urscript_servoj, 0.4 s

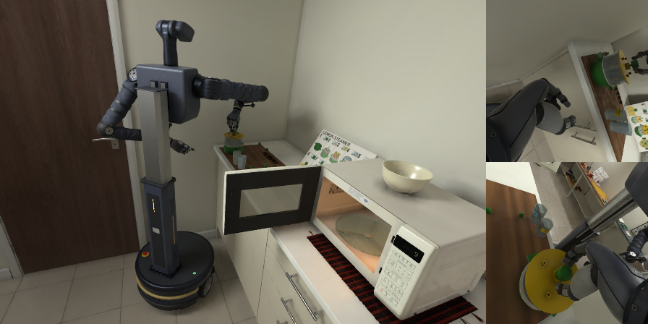R joints 82 36 -101 82 114 -99 -133, 455 -206 172, -1 0 -100, -100 3 1, 41, tips 15 19 124, 24 74 125, 6 75 126, -10 40 66, -22 39 59. L joints -40 18 -19 118 62 -31 39, 240 8 61, -1 -98 -18, -84 -9 53, 10, tips 15 -30 124, 15 -64 125, 6 -44 74, -10 -40 66, -22 -39 59. Torso joints 906. Base. Camera -1109 -837 701, 86 30 -41, 36 -93 6
servoj([1.4388, 0.6208, -1.7697, 1.4367, 1.9853, -1.7221, -2.3133]) # right
rq_move(146) # right
set_thumb([0.015, 0.019, 0.124]) # right
set_index([0.024, 0.074, 0.125]) # right
set_middle([0.006, 0.075, 0.126]) # right
set_ring([-0.010, 0.040, 0.066]) # right
set_little([-0.022, 0.039, 0.059]) # right
servoj([-0.6966, 0.3113, -0.3321, 2.0564, 1.0738, -0.5359, 0.6742]) # left
rq_move(230) # left
set_thumb([0.015, -0.030, 0.124]) # left
set_index([0.015, -0.064, 0.125]) # left
set_middle([0.006, -0.044, 0.074]) # left
set_ring([-0.010, -0.040, 0.066]) # left
set_little([-0.022, -0.039, 0.059]) # left
set_torso([0.906])
set_base([0.000, 0.000, 0.0000])

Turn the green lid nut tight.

servoj([1.4389, 0.6216, -1.7700, 1.4370, 1.9850, -1.7211, -2.3118]) # right
rq_move(180) # right
set_thumb([0.015, 0.025, 0.124]) # right
set_index([0.024, 0.067, 0.125]) # right
set_middle([0.006, 0.066, 0.126]) # right
servoj([-0.6968, 0.3103, -0.3322, 2.0565, 1.0728, -0.5361, 0.6745]) # left
set_thumb([0.015, -0.029, 0.125]) # left
set_ring([-0.010, -0.040, 0.065]) # left
set_little([-0.021, -0.038, 0.059]) # left
set_base([0.000, 0.000, 0.0004])
